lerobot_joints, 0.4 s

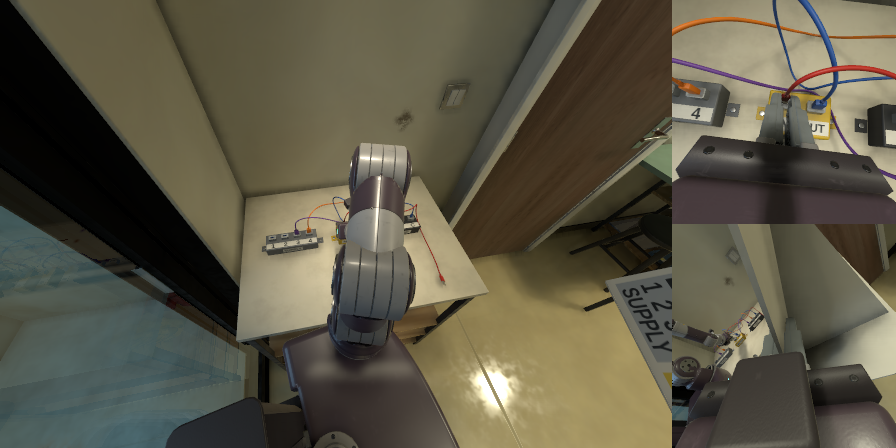R joints 41 18 27 86 -109 -93 77, 467 -265 333, 43 88 -22, 72 -48 -49, 7. L joints 62 -3 66 111 -153 40 -13, 171 540 79, 5 72 -69, 98 -17 -11, 10. Torso joints 714. Base. Head 70 52. Camera -33 70 743, 21 58 -79, 94 -34 0
{"right_j1.pos": 41.2, "right_j2.pos": 18.0, "right_j3.pos": 27.0, "right_j4.pos": 86.2, "right_j5.pos": -109.4, "right_j6.pos": -92.6, "right_j7.pos": 77.0, "right_grip.pos": 8, "left_j1.pos": 62.4, "left_j2.pos": -3.3, "left_j3.pos": 65.9, "left_j4.pos": 110.6, "left_j5.pos": -153.1, "left_j6.pos": 40.2, "left_j7.pos": -13.2, "left_grip.pos": 10, "t1.pos": 713.7, "forward.pos": 0.0, "left.pos": 0.0, "turn_left.pos": 0.0, "pan.pos": 69.9, "tilt.pos": 52.0}

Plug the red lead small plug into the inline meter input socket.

{"right_j1.pos": 41.3, "right_j2.pos": 18.2, "right_j3.pos": 27.2, "right_j4.pos": 86.3, "right_j5.pos": -108.8, "right_j6.pos": -93.1, "right_j7.pos": 76.4, "right_grip.pos": 0, "left_j1.pos": 62.5, "left_j2.pos": -3.3, "left_j3.pos": 65.9, "left_j4.pos": 110.6, "left_j5.pos": -153.1, "left_j6.pos": 40.2, "left_j7.pos": -13.2, "left_grip.pos": 0, "t1.pos": 713.8, "forward.pos": -0.1, "left.pos": -0.1, "turn_left.pos": 0.0, "pan.pos": 69.9, "tilt.pos": 52.0}
